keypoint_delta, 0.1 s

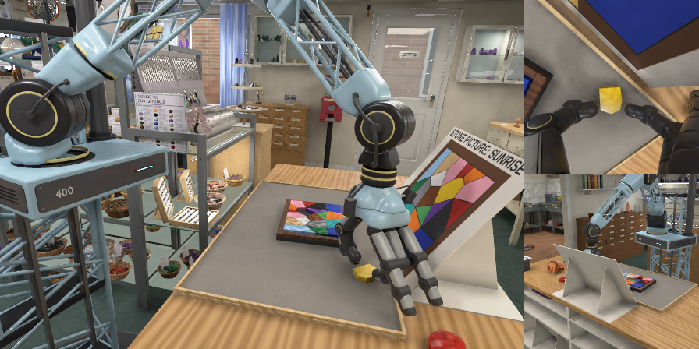R 214 355 541, 1 100 -3, 41 -3 -91, 40, tips 0 -33 158, 30 125 157, 0 30 160, -30 125 156. Camera 383, 1 30 95, 100 -4 0

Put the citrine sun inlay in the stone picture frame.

R500505500501499496498500504t500504500i500500500m500497500r500501500
